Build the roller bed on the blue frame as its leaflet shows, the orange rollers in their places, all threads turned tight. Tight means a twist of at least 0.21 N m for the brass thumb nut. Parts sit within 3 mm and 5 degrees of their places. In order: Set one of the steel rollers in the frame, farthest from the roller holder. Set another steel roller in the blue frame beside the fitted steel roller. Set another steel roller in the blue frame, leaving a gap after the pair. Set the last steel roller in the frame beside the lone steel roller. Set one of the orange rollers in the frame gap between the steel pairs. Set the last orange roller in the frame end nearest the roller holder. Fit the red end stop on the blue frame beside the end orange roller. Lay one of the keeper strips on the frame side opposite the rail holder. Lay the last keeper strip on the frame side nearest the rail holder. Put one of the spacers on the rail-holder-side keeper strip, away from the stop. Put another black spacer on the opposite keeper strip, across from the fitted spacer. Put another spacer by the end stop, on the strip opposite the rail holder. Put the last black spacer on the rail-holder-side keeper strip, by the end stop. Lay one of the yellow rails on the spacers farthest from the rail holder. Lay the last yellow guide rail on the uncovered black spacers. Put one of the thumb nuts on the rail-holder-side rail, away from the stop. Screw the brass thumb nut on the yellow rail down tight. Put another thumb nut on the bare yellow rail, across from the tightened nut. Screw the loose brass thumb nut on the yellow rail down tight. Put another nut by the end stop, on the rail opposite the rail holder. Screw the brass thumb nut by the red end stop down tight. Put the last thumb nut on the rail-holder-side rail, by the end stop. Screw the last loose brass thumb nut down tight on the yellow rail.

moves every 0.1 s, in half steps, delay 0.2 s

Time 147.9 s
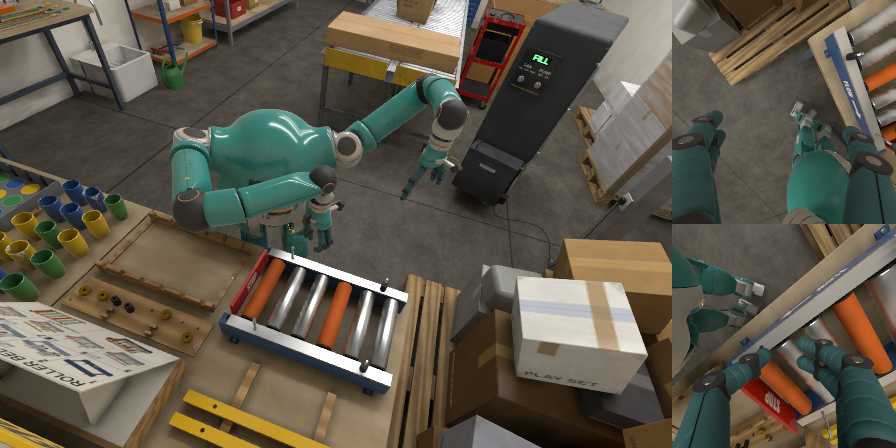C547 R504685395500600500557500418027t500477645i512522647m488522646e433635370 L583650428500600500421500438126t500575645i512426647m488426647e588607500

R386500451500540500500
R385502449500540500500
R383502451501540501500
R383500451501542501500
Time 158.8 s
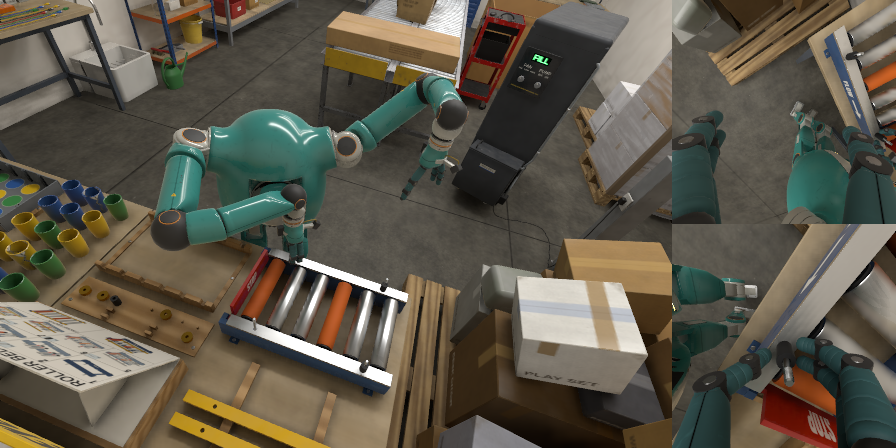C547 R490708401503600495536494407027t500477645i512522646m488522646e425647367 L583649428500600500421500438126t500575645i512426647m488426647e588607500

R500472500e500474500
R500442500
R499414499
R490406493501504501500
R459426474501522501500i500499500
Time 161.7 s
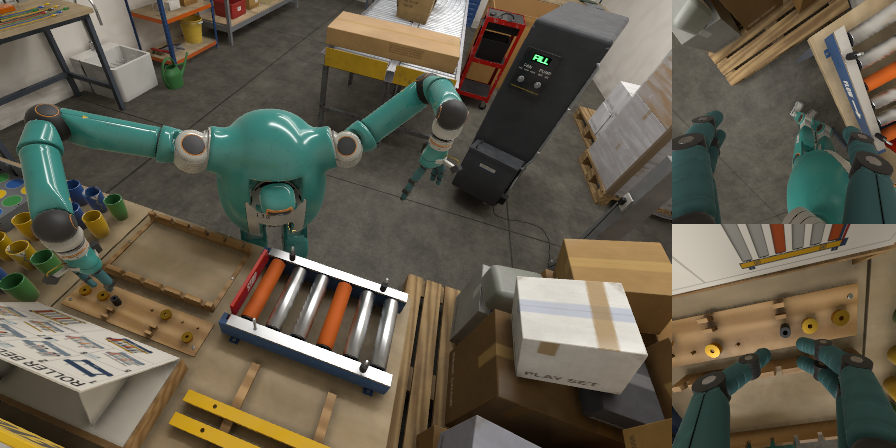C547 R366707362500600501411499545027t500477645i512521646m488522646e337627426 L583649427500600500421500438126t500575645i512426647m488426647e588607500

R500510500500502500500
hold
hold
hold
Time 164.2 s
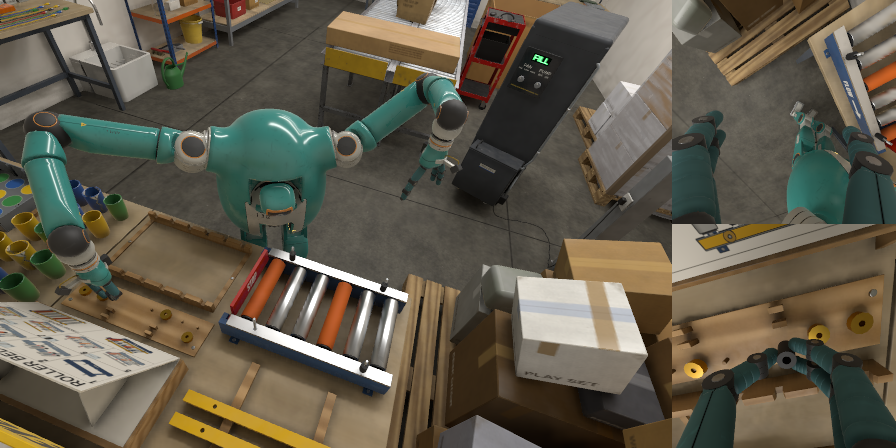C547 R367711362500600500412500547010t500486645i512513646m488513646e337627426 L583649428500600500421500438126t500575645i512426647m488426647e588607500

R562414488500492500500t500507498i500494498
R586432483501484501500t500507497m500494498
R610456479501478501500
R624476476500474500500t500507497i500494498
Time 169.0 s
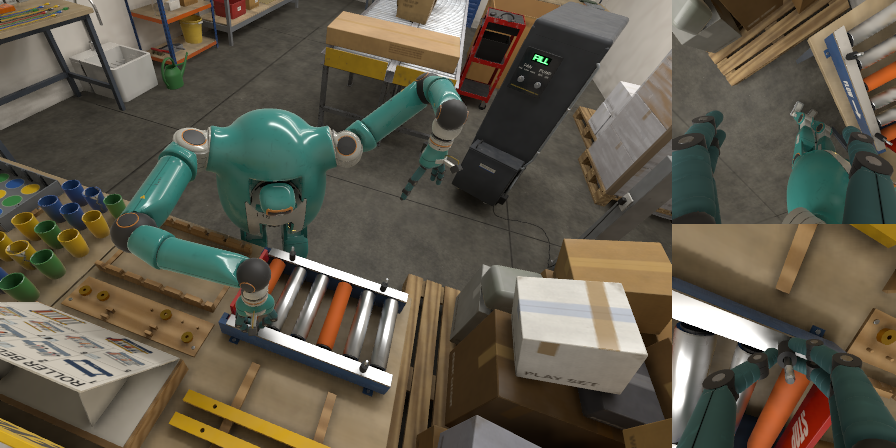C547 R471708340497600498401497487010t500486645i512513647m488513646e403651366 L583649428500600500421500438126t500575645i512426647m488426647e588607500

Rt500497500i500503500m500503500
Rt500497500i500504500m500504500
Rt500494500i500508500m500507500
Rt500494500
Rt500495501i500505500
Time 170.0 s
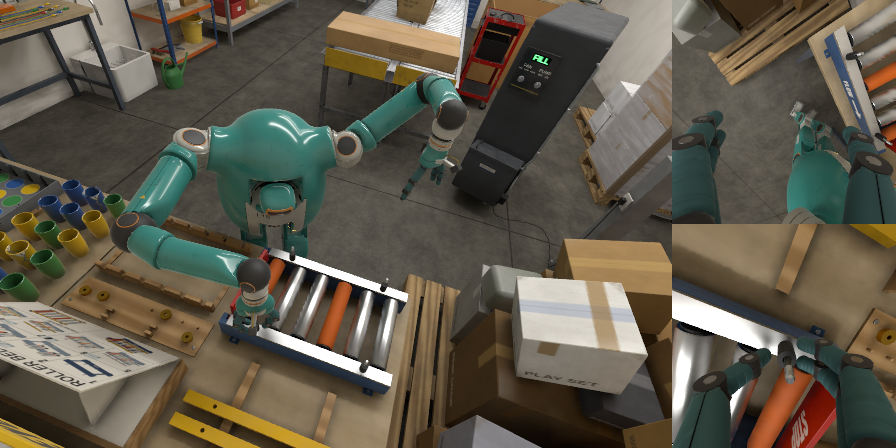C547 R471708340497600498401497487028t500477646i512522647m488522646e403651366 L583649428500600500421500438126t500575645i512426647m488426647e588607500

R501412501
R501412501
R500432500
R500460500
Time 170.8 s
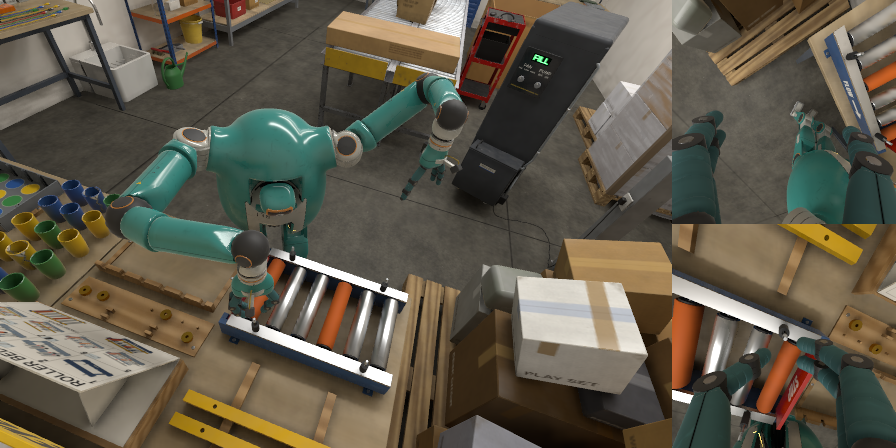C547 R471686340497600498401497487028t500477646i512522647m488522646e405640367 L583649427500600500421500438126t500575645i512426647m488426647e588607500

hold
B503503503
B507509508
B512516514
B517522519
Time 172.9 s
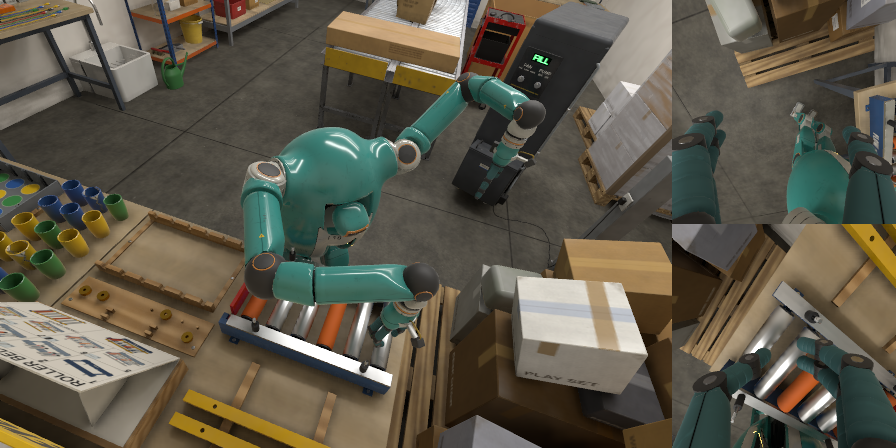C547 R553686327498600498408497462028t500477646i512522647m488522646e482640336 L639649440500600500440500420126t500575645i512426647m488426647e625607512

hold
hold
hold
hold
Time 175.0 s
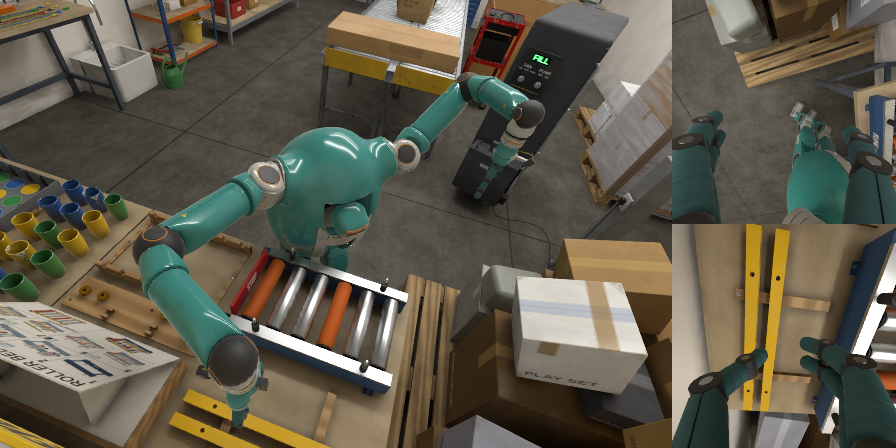C547 R471689291502600503525496597035t500473646i512525647m488526646e425639347 L638649440500600500440500420126t500575645i512426647m488426647e625607512

hold
hold
hold
hold
R517518494
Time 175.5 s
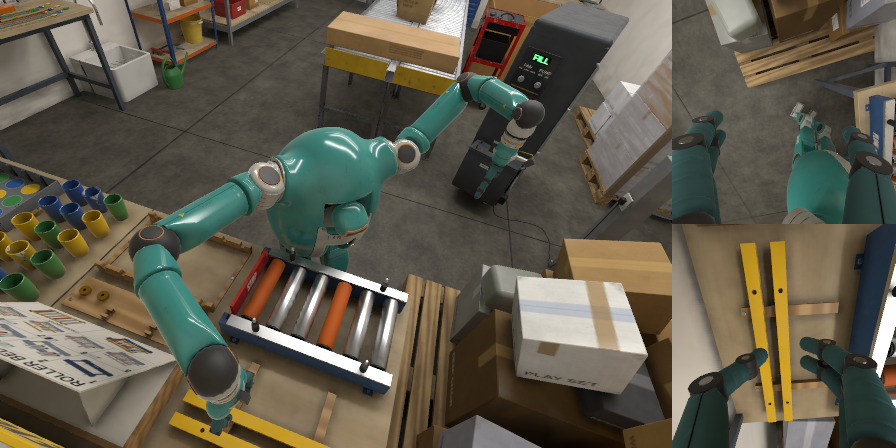C547 R468692290501600503531497595035t500473646i512525647m488526646e424640348 L639649440500600500440500420126t500575645i512426647m488426647e625607512

R534536488e525510483
R548554485501500501500
R556560482
R559566482
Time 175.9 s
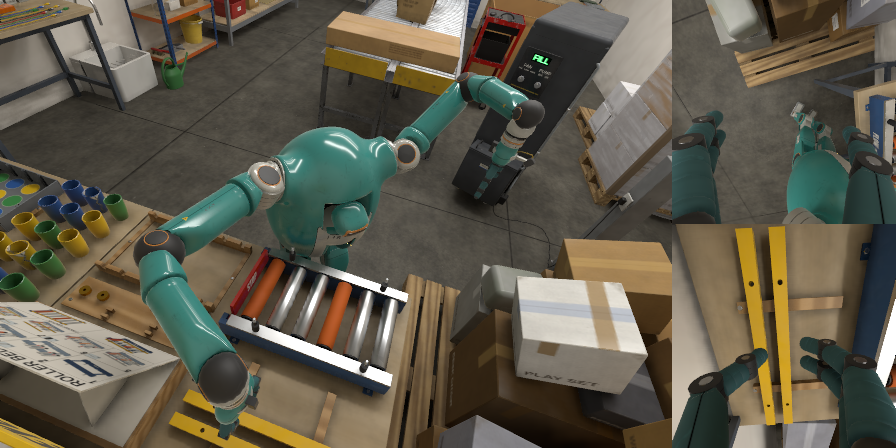C547 R475699288501600503531496595035t500473646i512525647m488526646e429642345 L638649440500600500440500420126t500575645i512426647m488426647e625607512

R556564482
R546564487
R534564491
R518560495
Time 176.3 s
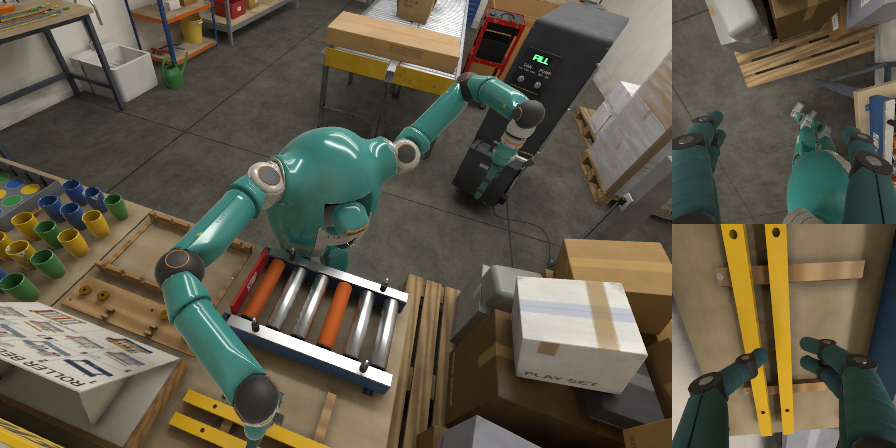C547 R486713285501600504531496595035t500473646i512525647m488526646e439649340 L639649440500600500440500420126t500575645i512426647m488426647e625607512

R504556499t500505500i500495500m500496500
R500544500t500511500i500489500m500489500
R497532500t500508498i500494499m500494499
R500516500t500501500i500497500m500498500
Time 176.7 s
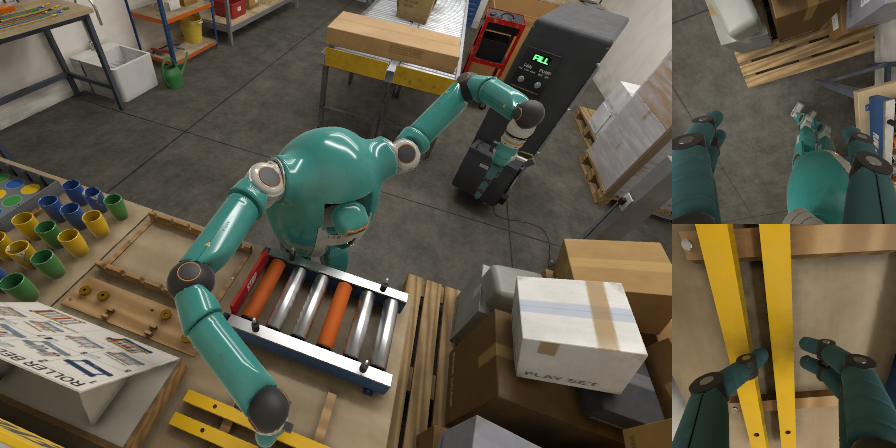C547 R488725284501600504531496595028t500477646i512522647m488522646e442655339 L639649440500600500440500420126t500575645i512426647m488426647e625607512

Rt500507498i500494498m500496499
Rt500519493i500485495m500486496
Rt500529486i500477491m500478492
Rt500531484i500475489m500476490
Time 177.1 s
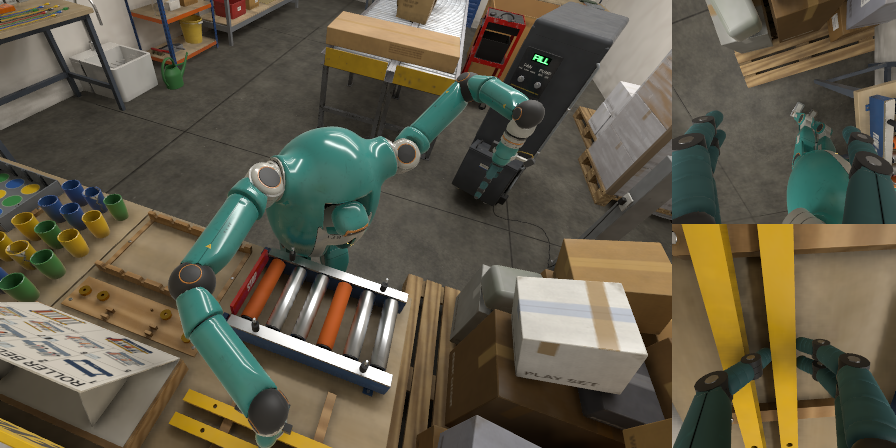C547 R488727284501600504531496595021t500481645i512519647m488519646e442656339 L639649440500600500440500420126t500575645i512426647m488426647e625607512

hold
R500496500
R500474500
R500442500
R501412504
R503398511
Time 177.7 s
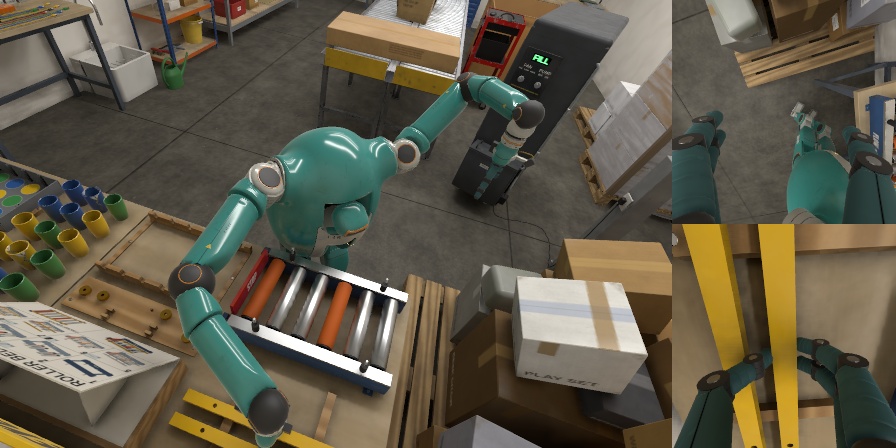C547 R488723284501600504531496595020t500482645i512518646m488518646e441654339 L639649440500600500440500420126t500575645i512426647m488426647e625607512

R510396524
R516402541
R524420565
R531436586
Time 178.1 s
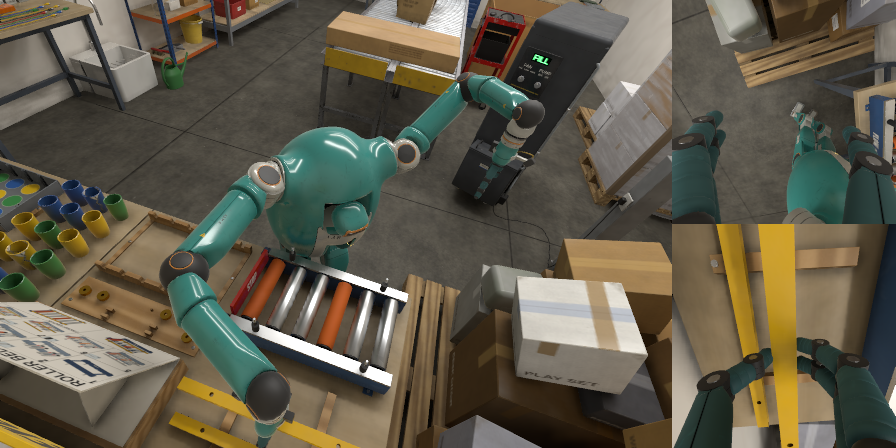C547 R490702288501600503531497595019t500482645i512518646m488518646e438644340 L639649440500600500440500420126t500575645i512426647m488426647e625607512

R537462606
R543480617
R546492622e486486509
R546498622e497486503
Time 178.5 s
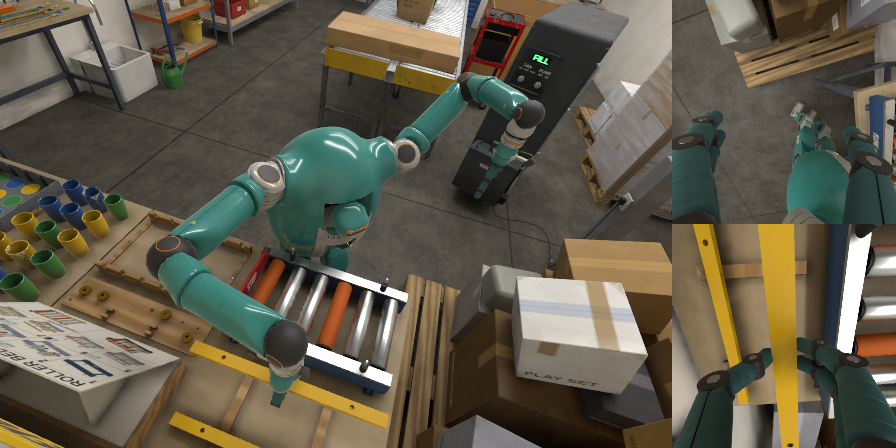C547 R497691307501600503531497595019t500482645i512518646m488518646e432639343 L639649440500600500440500420126t500575645i512426647m488426647e625607512

R546500625e508490497
R546500625e520494491
R547500624e535492487
R547500624
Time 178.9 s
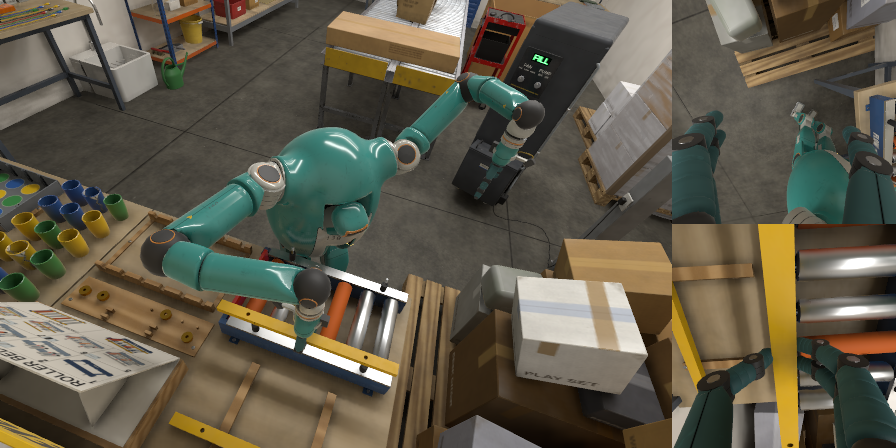C547 R506690334501600503531497595019t500482645i512518646m488518646e434637343 L639649440500600500440500420126t500575645i512426647m488426647e625607512

R546500622
R544502621501500501500
R544500618
R541500610
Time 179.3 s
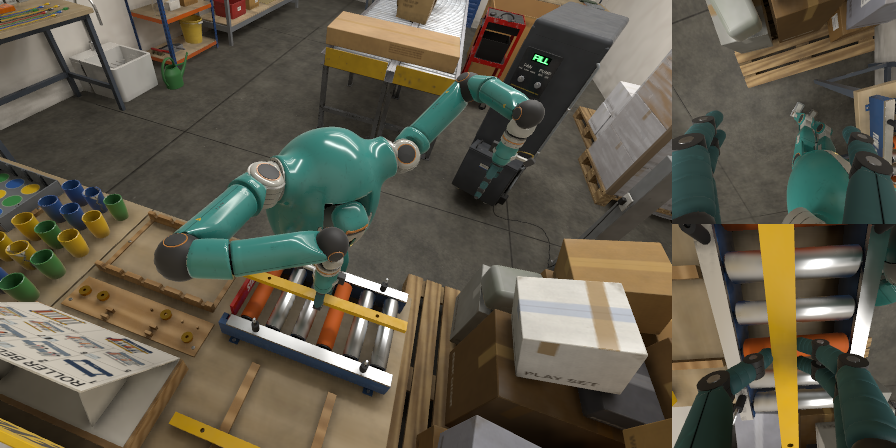C547 R516690360501600503531497595019t500482645i512518646m488518646e446635339 L639649440500600500440500420126t500575645i512426647m488426647e625607512

R530508582
R518514548
R507512518
hold
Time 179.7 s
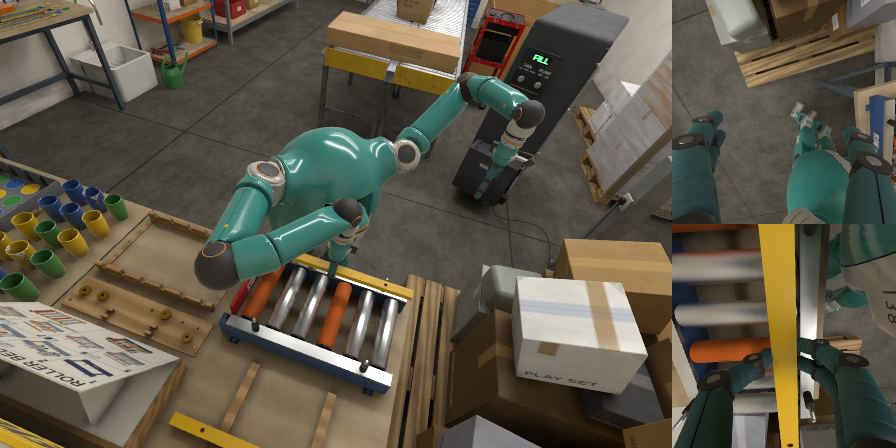C547 R523691381501600503531497595019t500482645i512518646m488518646e463635336 L639649440500600500440500420126t500575645i512426647m488426647e625607512

hold
hold
hold
hold
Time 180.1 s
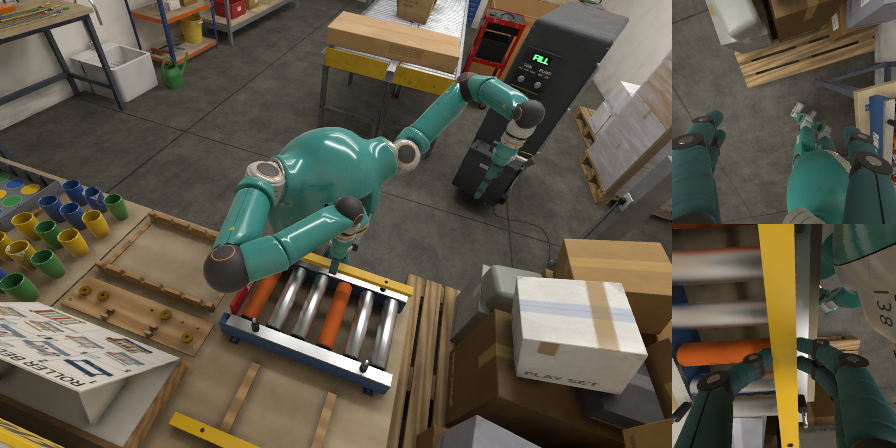C547 R524692382501600504531496595019t500482645i512518646m488518646e464635336 L639649440500600500440500420126t500575645i512426647m488426647e625607512

hold
R506502514
R512504528
R516504532501500499500
R515504528
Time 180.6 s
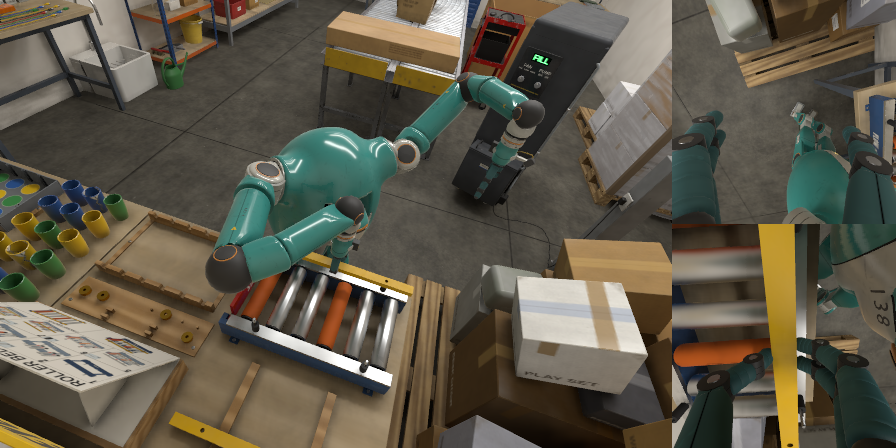C547 R525693385501600504531496595019t500482645i512518646m488518646e467635336 L638649440500600500440500420126t500575645i512426647m488426647e625607512

R507506518
R503508508
R500510503
R500510500
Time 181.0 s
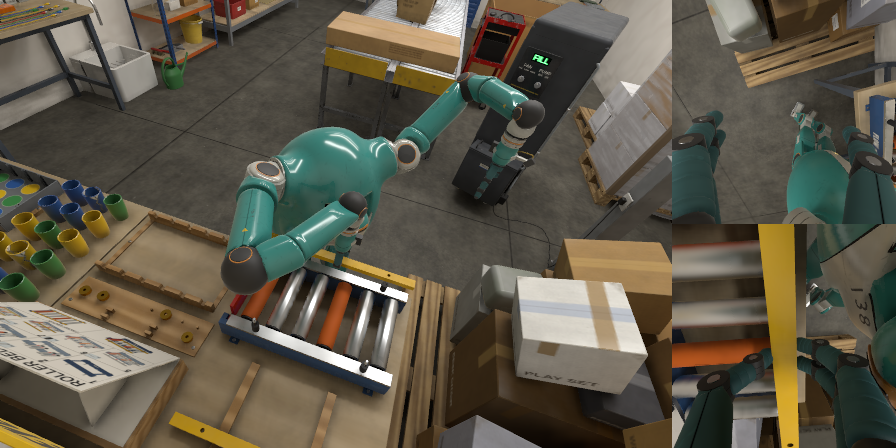C547 R527694389502600505532495595019t500482645i512518646m488518646e472636336 L639649440500600500440500420126t500575645i512426647m488426647e625607512

R500510500
R500510500
hold
hold
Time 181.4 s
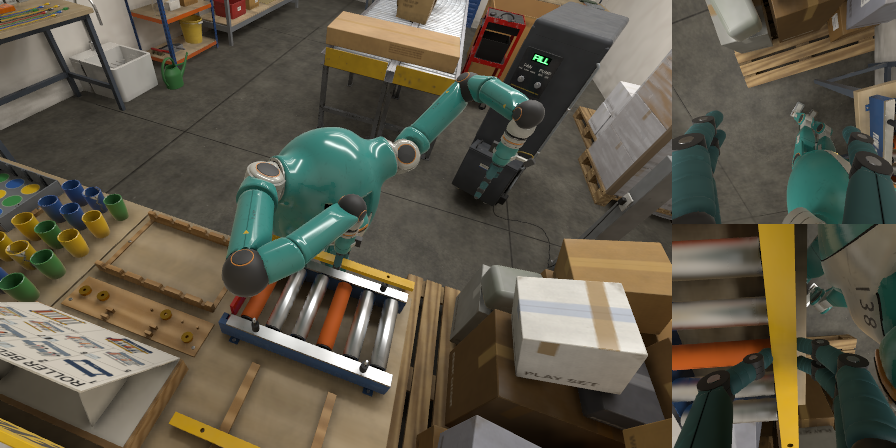C547 R527697389502600505531495595019t500482645i512518646m488518646e472638335 L639649440500600500440500420126t500575645i512426647m488426647e625607512

R500498500499500499500
hold
hold
R500516500t500529485i500475489m500476489
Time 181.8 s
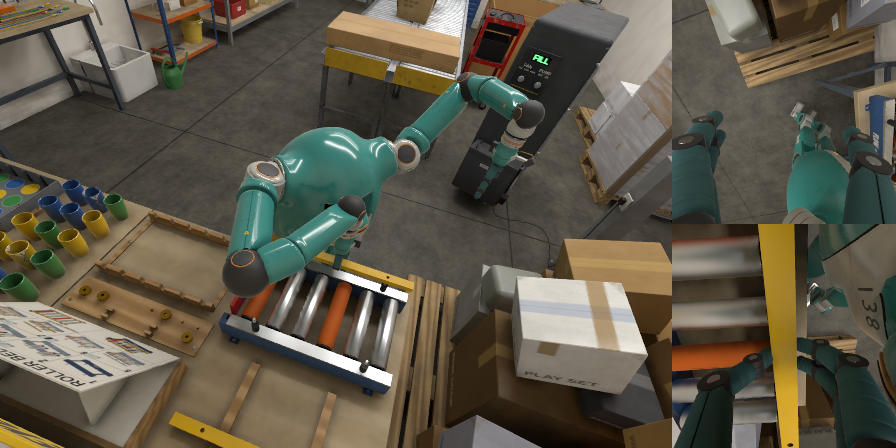C547 R527697389502600504531495595019t500482645i512518646m488518646e472638335 L639649440500600500440500420126t500575645i512426647m488426647e625607512

R501530499501500501500
R500528500
R500516500
R500508500
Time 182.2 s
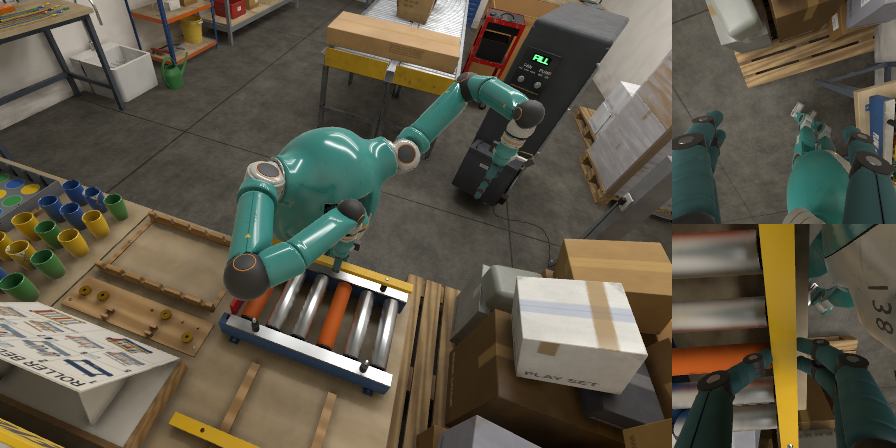C547 R527701389501600505531495595019t500482645i512518646m488518646e473641335 L639649440500600500440500420126t500575645i512426647m488426647e625607512

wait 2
R500500500t500522490i500481493m500482493
Rt500508497i500493498m500494498
Rt500499500i500501500m500501500
Rt500498500i500502500m500502500
Rt500497500i500503500m500503500
Rt500496500i500504500m500504500
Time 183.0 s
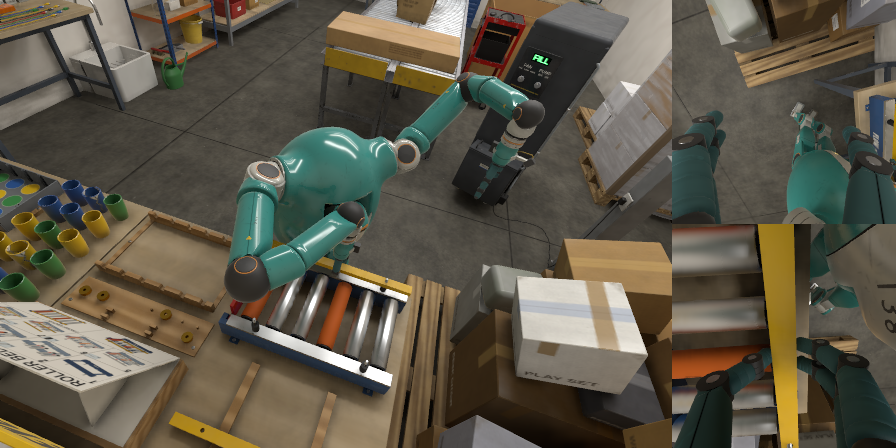C547 R527702389502600505531495595024t500479645i512520647m488520646e473642335 L639649440500600500440500420126t500575645i512426647m488426647e625607512

Rt500495500i500505500m500504500
Ri500503500
Ri500502500
hold
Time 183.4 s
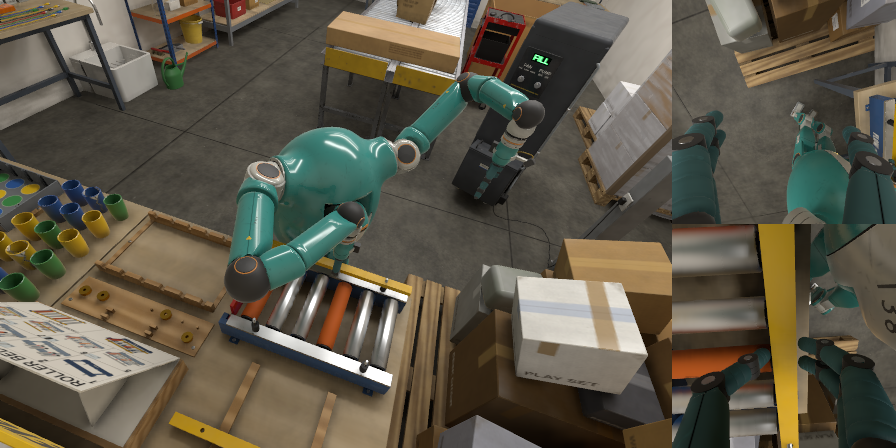C547 R527703389502600505531495595033t500474645i512525647m488524646e473642335 L639649440500600500440500420126t500575645i512426647m488426647e625607512

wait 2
R500472500
R497442494m500501500
R484428473
R467436445
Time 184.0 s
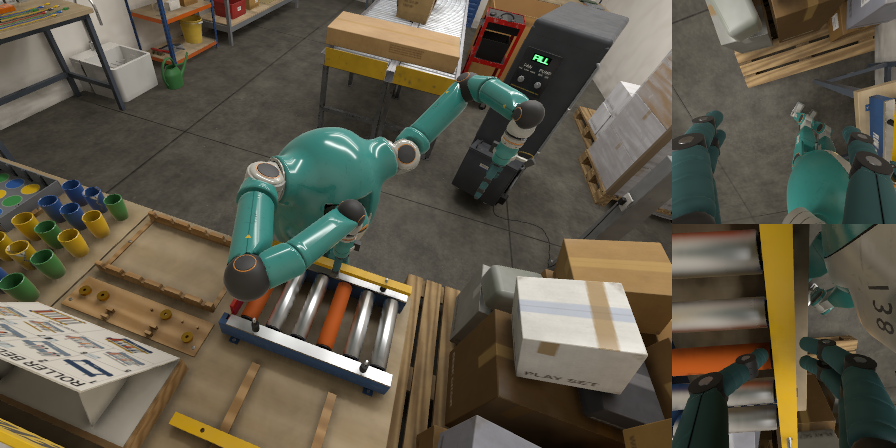C547 R527697388502600505531495595034t500474645i512525647m488525646e472638335 L639649440500600500440500420126t500575645i512426647m488426647e625607512

R449460414
R438486392e366498523
R432500384500500500500
R433500382
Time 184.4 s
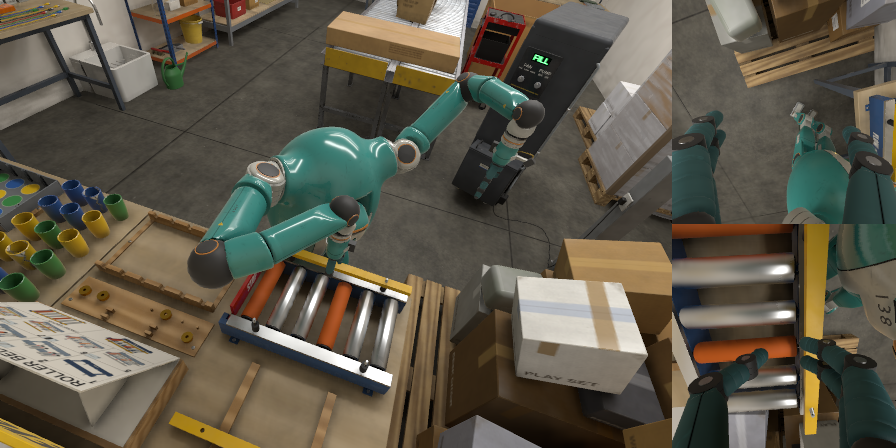C547 R517688371502600505531495595034t500474645i512525647m488526646e449634338 L639649440500600500440500420126t500575645i512426647m488426647e625607512

R435500384
R433500385
R432500384
R433500382
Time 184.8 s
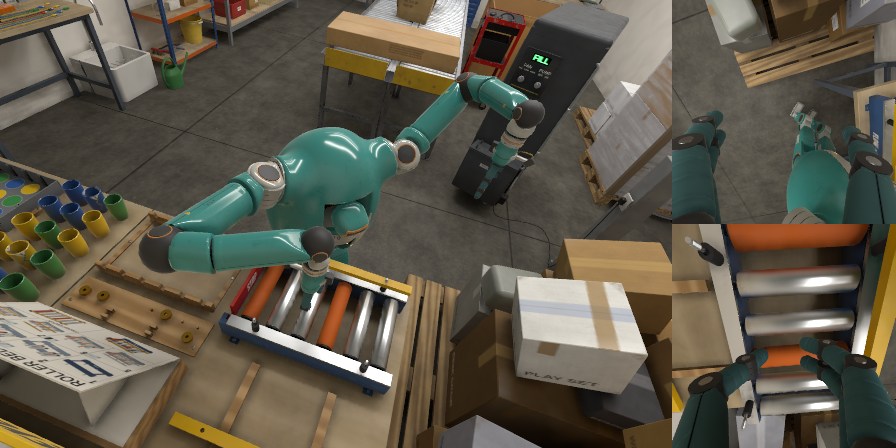C547 R503688346502600505532495595034t500474645i512525647m488526646e428635346 L639649440500600500440500420126t500575645i512426647m488426647e625607512

R433500382
R433500382
R435502384
R433502382e503504497
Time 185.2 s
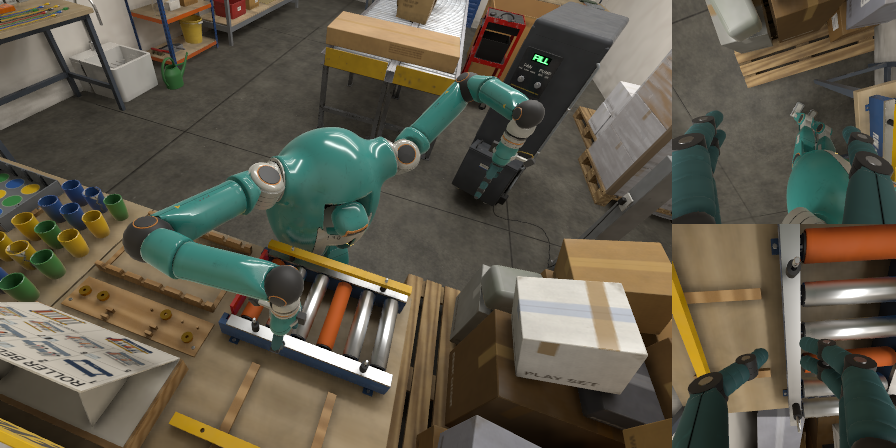C547 R488688321502600505532495595034t500474645i512525647m488526646e421636351 L639649440500600500440500420126t500575645i512426647m488426647e625607512

R435500384497500500500e513504490
R436498382e525510480
R439500388e538512473
R443502395
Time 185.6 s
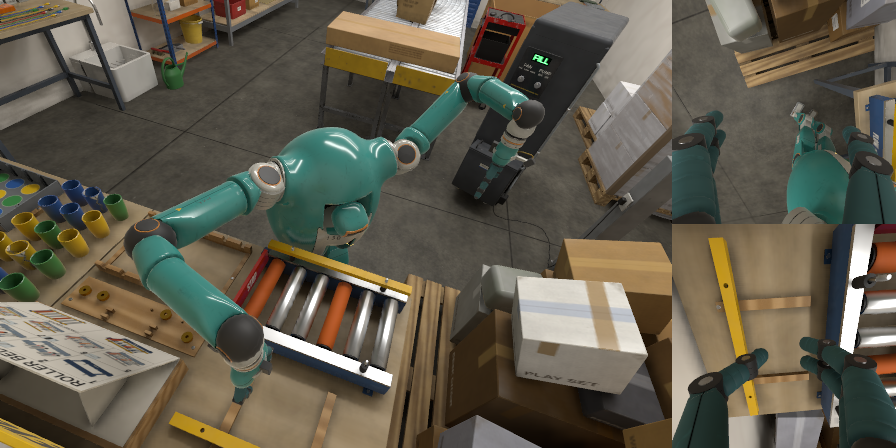C547 R474688296502600504532495595034t500474645i512525647m488526646e424638348 L639649440500600500440500420126t500575645i512426647m488426647e625607512

R462514424
R481528459
R494520483
hold
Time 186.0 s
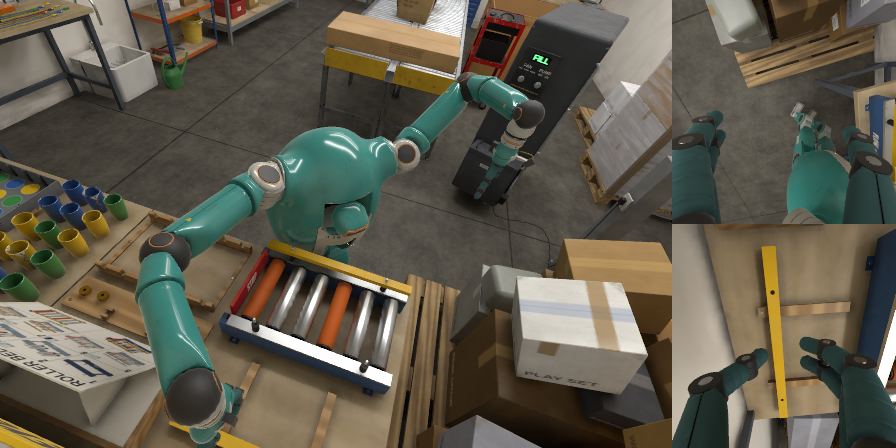C547 R464691280502600504532495595034t500474645i512525647m488526646e431641344 L639650440500600500440500420126t500575645i512426647m488426647e625607512

hold
R503500500
hold
hold
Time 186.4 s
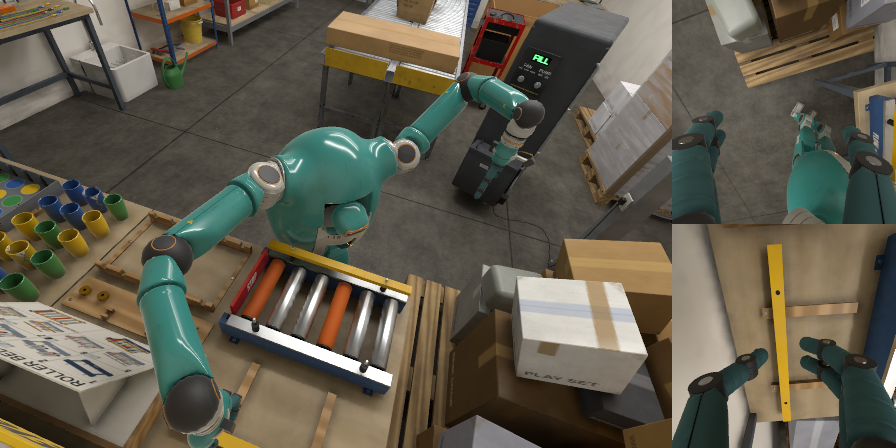C547 R464692279502600503532496595034t500474645i512525647m488526646e431641344 L639649440500600500440500420126t500575645i512426647m488426647e625607512

R517516494
R534534488
R549554481
R556560477
R560566478
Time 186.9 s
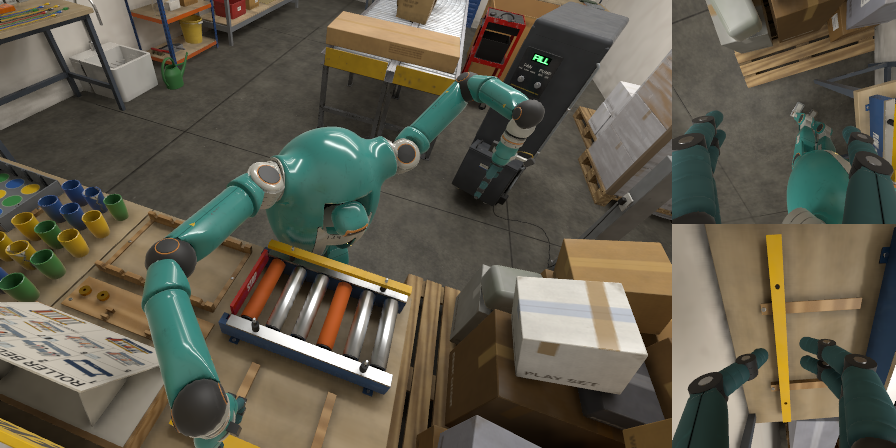C547 R469697277502600503532496595034t500474645i512525647m488526646e436644341 L638649440500600500440500420126t500575645i512426647m488426647e625607512

R556564479499500501500
R548564482
R535562487
R518562493
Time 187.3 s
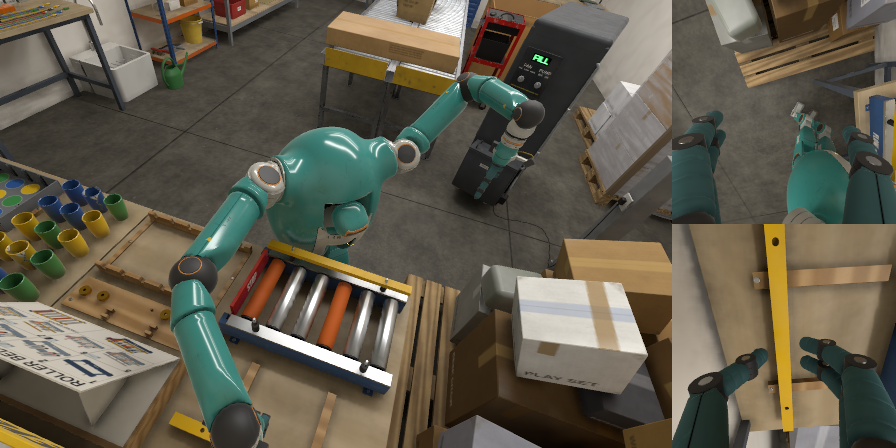C547 R481711273501600504532496595034t500474645i512525647m488526646e448651337 L639649440500600500440500420126t500575645i512426647m488426647e625607512

R506556497t500504500i500495500m500496500
R500546500t500511500i500489500m500489500
R500532500t500507498i500494498m500495499
R500518500t500502500i500497500m500498500
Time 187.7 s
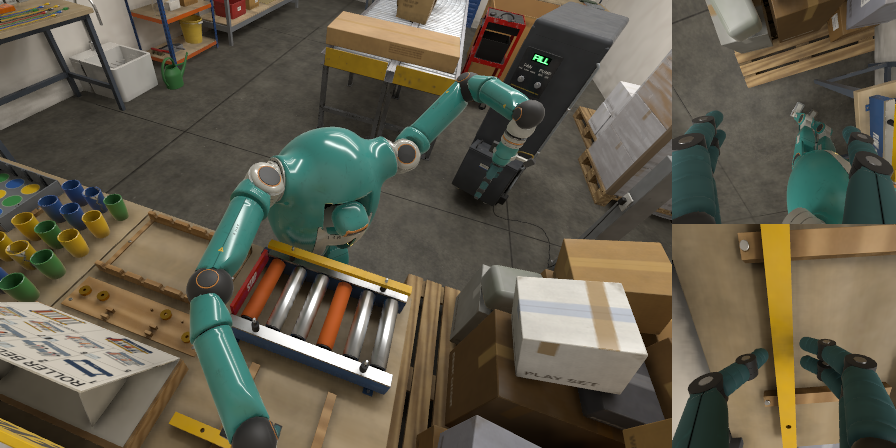C547 R484723271501600503532496595031t500475645i512523647m488524646e452657336 L639649440500600500440500420126t500575645i512426647m488426647e625607512

Rt500506498i500494498m500496499
Rt500518494i500485496m500486496
Rt500528487i500477491m500478492
Rt500530484i500475489m500477490
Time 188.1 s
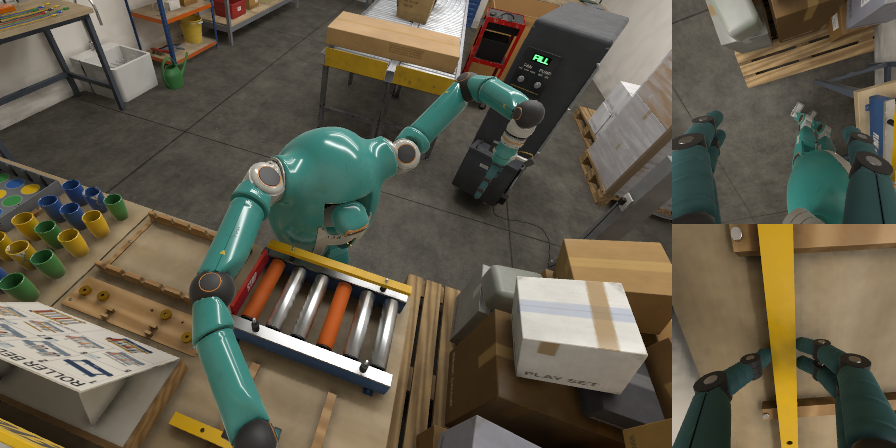C547 R484726271501600503532497595022t500480645i512519646m488520646e452658336 L639649440500600500440500420126t500575645i512426647m488426647e625607512

Rm500477490
R500496500t500529485
R500474500
R500446500
R501420501
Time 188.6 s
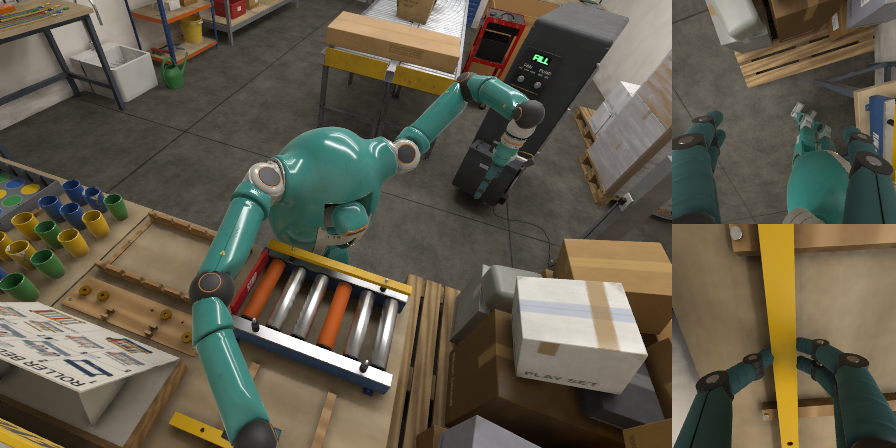C547 R484726272501600504532496595019t500482644i512518646m488518646e452658336 L639649440500600500440500420126t500575645i512426647m488426647e625607512

R503406508
R507400518
R512404531
R521416551
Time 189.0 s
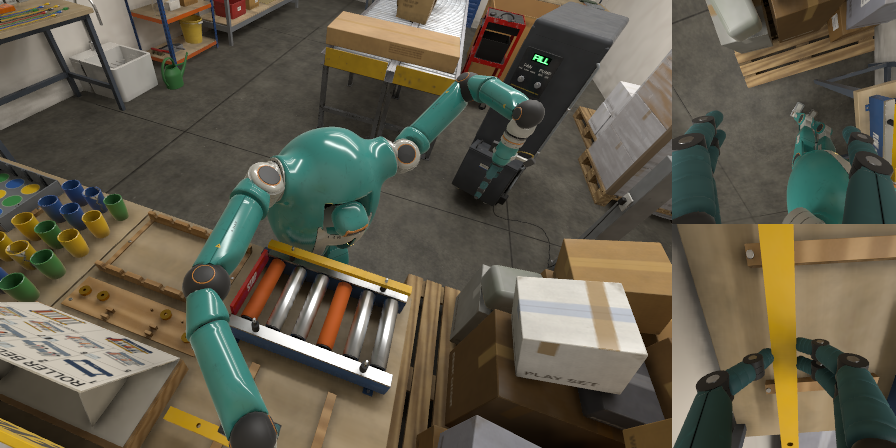C547 R485709272501600503532497595019t500482644i512518646m488518646e449649337 L639649440500600500440500420126t500575645i512426647m488426647e625607512

R528430572
R537452591
R541470604
R546488611
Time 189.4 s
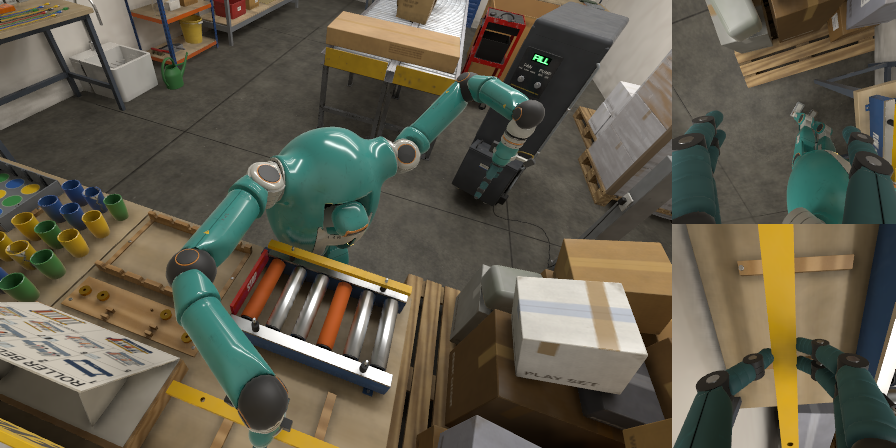C547 R490692285501600503532497595019t500482644i512518646m488518646e440641340 L639649440500600500440500420126t500575645i512426647m488426647e625607512

R547498612
R547502610e487488507
R543502600
R529508570
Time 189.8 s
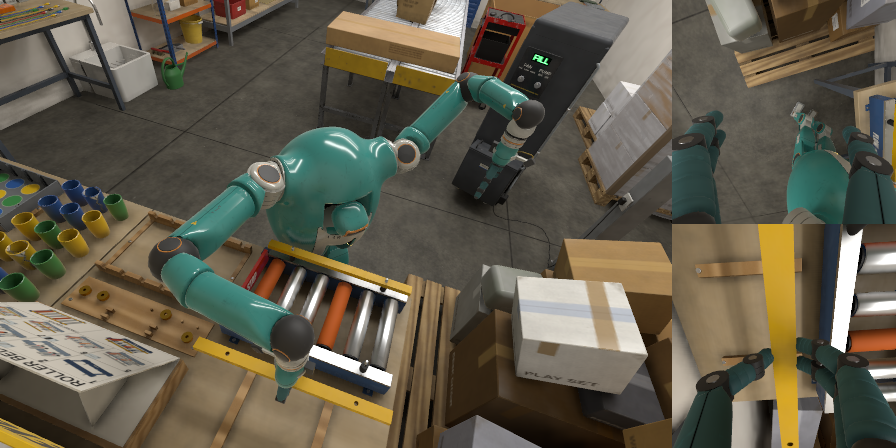C547 R499689308501600502532498595019t500482644i512518646m488518646e434639342 L639649440500600500440500420126t500575645i512426647m488426647e625607512

R519514541
R509514517
hold
R500500500
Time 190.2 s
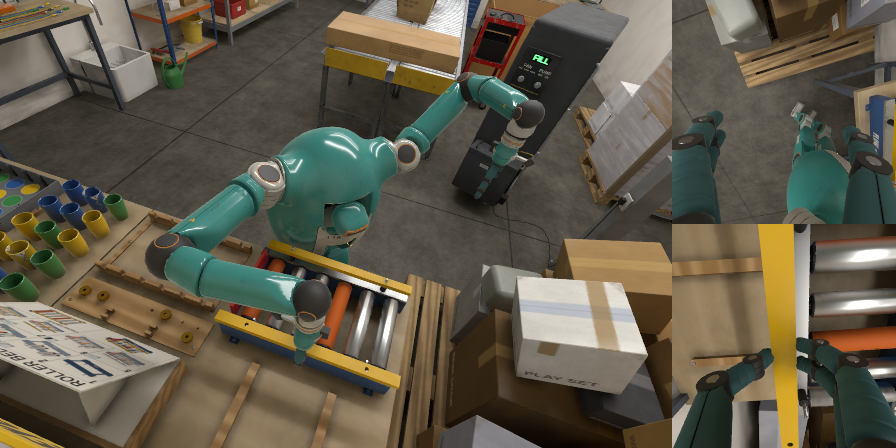C547 R505691321501600503532497595019t500482644i512518646m488518646e434639342 L639649440500600500440500420126t500575645i512426647m488426647e625607512

hold
hold
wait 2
R504504515
R508508532501500501500
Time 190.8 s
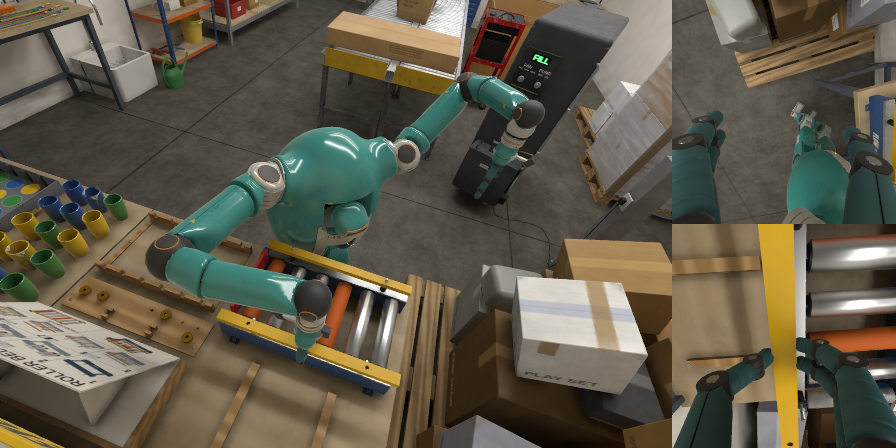C547 R505692322501600503532497595019t500482644i512518646m488518646e434639342 L639649440500600500440500420126t500575645i512426647m488426647e625607512

R509510534
R506510525
R504512513
R501512504
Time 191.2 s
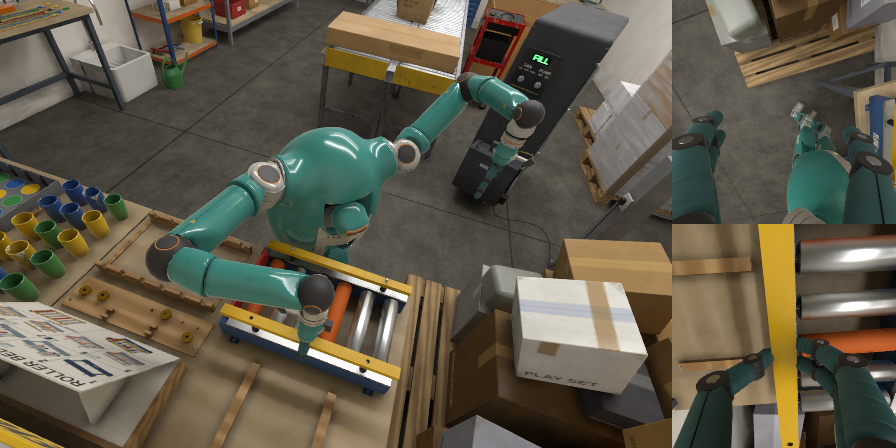C547 R506693327501600504532496595019t500482644i512518646m488518646e434640342 L639649440500600500440500420126t500575645i512426647m488426647e625607512

R500512500
R500512500
hold
hold
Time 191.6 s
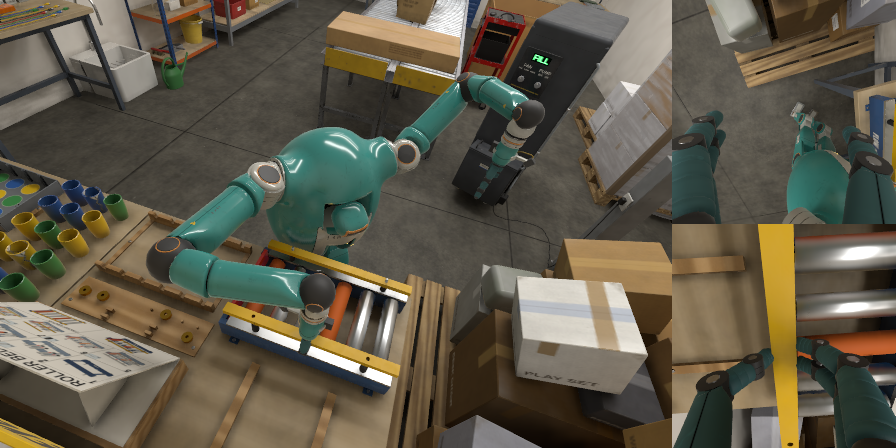C547 R507696328501600504532496595019t500482644i512518646m488518646e434641342 L639649440500600500440500420126t500575645i512426647m488426647e625607512

hold
R500514500
R499528501
R499528501
